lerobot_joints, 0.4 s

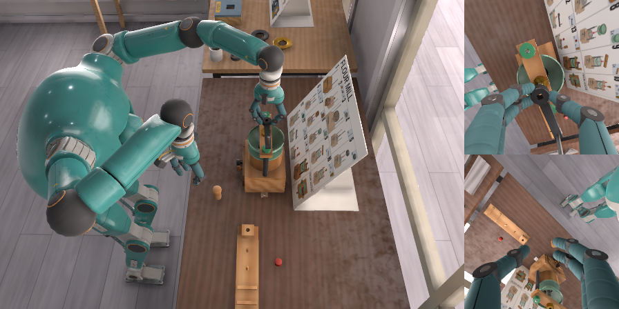R joints 152 89 -103 116 -56 95 99, 383 -253 340, 0 1 -100, -73 69 0, 36, tips 0 -27 145, 12 26 146, -12 26 146. L joints 131 26 -92 42 -63 95 21, 600 -2 286, -1 -3 -100, 93 -38 1, 20, tips 0 18 144, 12 -18 146, -12 -19 146. Torso joints 429. Base. Camera 549 -874 1221, -5 62 -79, 100 3 -3
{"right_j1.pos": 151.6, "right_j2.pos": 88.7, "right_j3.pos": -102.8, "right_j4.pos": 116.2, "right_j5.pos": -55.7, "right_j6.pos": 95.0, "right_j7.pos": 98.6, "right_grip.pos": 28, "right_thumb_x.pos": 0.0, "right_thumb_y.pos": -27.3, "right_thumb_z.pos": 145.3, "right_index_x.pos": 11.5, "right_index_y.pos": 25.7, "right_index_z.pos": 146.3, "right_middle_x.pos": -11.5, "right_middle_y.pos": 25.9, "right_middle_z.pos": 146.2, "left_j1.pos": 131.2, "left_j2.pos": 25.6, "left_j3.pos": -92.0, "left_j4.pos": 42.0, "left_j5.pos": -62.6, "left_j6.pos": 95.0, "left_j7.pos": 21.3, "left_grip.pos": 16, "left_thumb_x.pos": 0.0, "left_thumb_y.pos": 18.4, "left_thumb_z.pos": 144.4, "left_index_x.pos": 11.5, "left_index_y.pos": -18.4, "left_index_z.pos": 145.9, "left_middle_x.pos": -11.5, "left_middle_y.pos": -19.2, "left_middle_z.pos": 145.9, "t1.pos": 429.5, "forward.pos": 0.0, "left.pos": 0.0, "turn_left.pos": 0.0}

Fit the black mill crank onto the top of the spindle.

{"right_j1.pos": 151.6, "right_j2.pos": 88.7, "right_j3.pos": -102.8, "right_j4.pos": 116.2, "right_j5.pos": -55.7, "right_j6.pos": 95.0, "right_j7.pos": 98.6, "right_grip.pos": 28, "right_thumb_x.pos": 0.0, "right_thumb_y.pos": -27.9, "right_thumb_z.pos": 145.2, "right_index_x.pos": 11.5, "right_index_y.pos": 25.6, "right_index_z.pos": 146.3, "right_middle_x.pos": -11.5, "right_middle_y.pos": 25.9, "right_middle_z.pos": 146.2, "left_j1.pos": 130.2, "left_j2.pos": 26.2, "left_j3.pos": -92.2, "left_j4.pos": 43.9, "left_j5.pos": -62.9, "left_j6.pos": 93.5, "left_j7.pos": 22.2, "left_grip.pos": 4, "left_thumb_x.pos": 0.0, "left_thumb_y.pos": -2.6, "left_thumb_z.pos": 134.5, "left_index_x.pos": 11.5, "left_index_y.pos": -1.4, "left_index_z.pos": 139.0, "left_middle_x.pos": -11.5, "left_middle_y.pos": -1.2, "left_middle_z.pos": 138.9, "t1.pos": 429.5, "forward.pos": 0.0, "left.pos": 0.0, "turn_left.pos": 0.0}
